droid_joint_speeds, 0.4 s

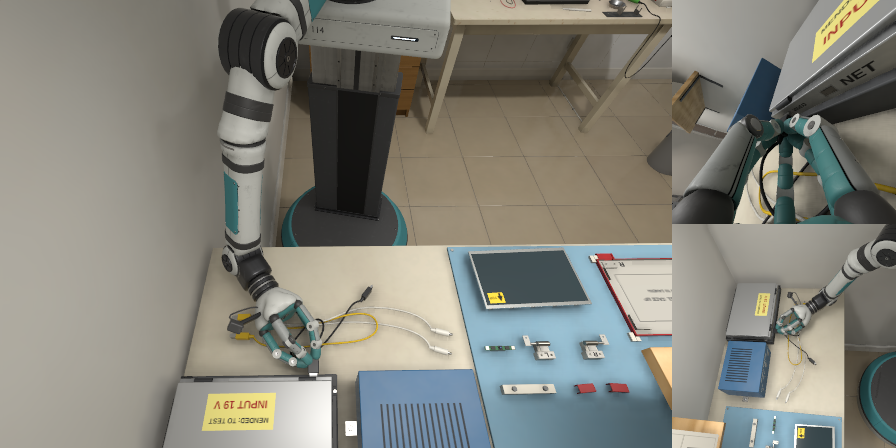R joints 15 96 63 112 72 42, 741 51 852, 65 74 -15, -38 14 -91, 9, tips 0 -12 146, 11 -4 146, 7 9 146, -6 12 146, -15 -6 147. Torso joints 860. Base. Camera 878 130 1525, -55 -11 -82, -20 98 0

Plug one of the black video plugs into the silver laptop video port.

[0.00, 0.04, -0.06, -0.01, -0.01, 0.02, 1.00, 0.000, 0.000, 0.000, 0.000, 0.000, 0.000, 0.000, 0.000, 0.000, 0.000, 0.000, 0.000, 0.000, 0.000, 0.000, 0.000, 0.000, 0.000, 0.000]
